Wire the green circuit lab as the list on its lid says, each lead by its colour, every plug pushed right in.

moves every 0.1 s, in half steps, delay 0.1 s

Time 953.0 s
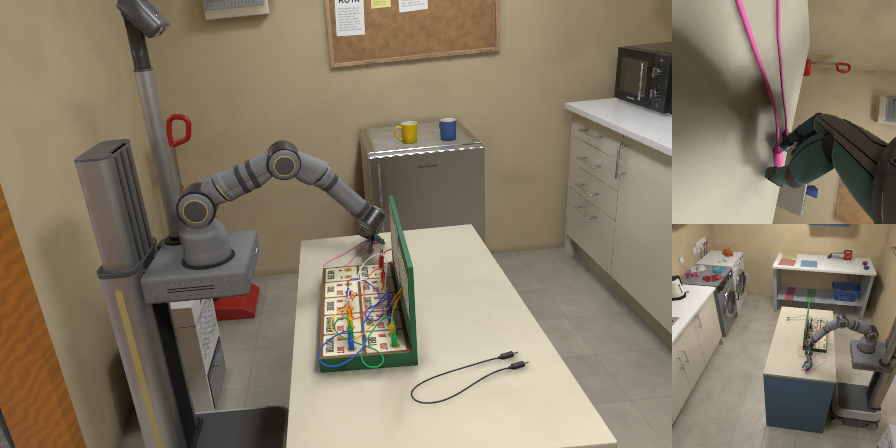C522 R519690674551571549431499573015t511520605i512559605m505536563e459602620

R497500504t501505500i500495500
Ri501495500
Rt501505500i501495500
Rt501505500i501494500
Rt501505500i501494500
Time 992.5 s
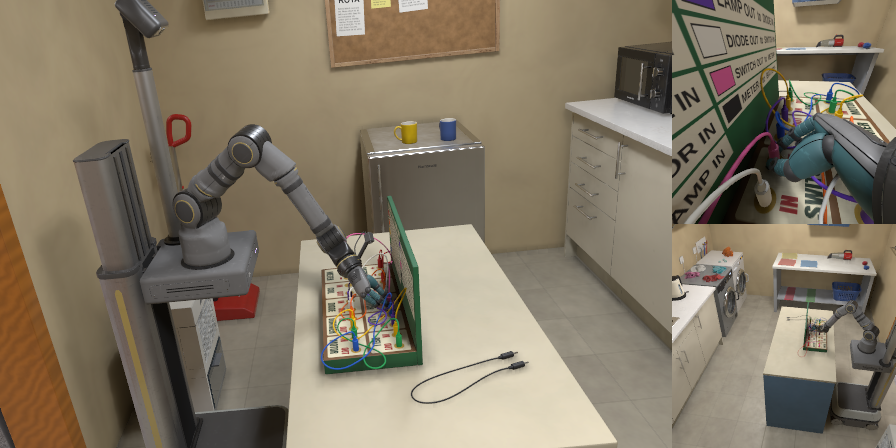C522 R518681557570571492484505401002t516528604i519548606m506538552e444584592

hold
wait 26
R504510501t498514495i497485493m500499501
R502500500t498505498i497494497m499499504
R500494500t497494500i497506499m499500506
R497492504502500500500t499491500i499512500m499499508
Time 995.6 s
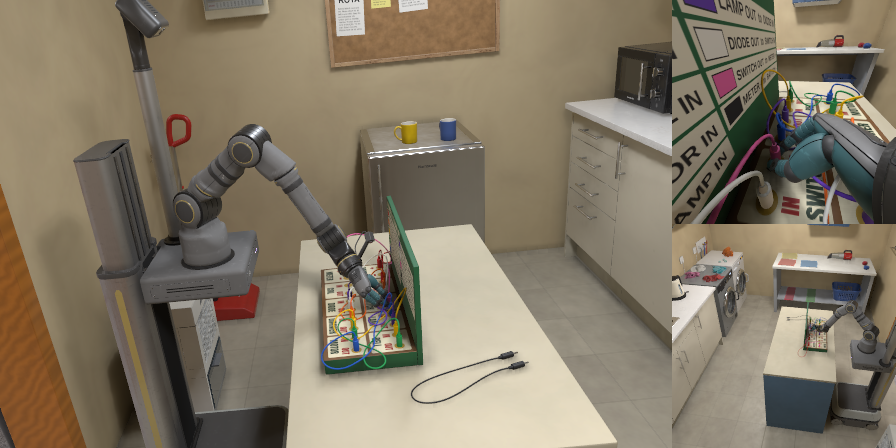C522 R519680557570571492484505401003t513528604i514548605m506537553e443584592

R500476502498500498500t499490500i498513500
R500456500494496497500t499493500i498511500
R497434493483482505500t500498500i499504500m500500502
R494418485473466516500i500500501
R492416476461452528500
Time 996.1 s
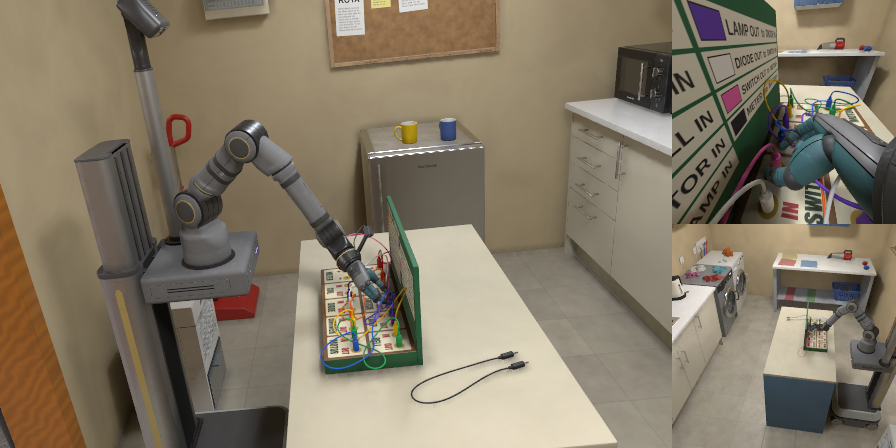C522 R518675557570571493487503401018t512518604i513561605m505536561e441580594

R487424467453442539500i500498500
R486436465447438546500
R486446465443438549500
R487452467441440549500
R487456469439440548500
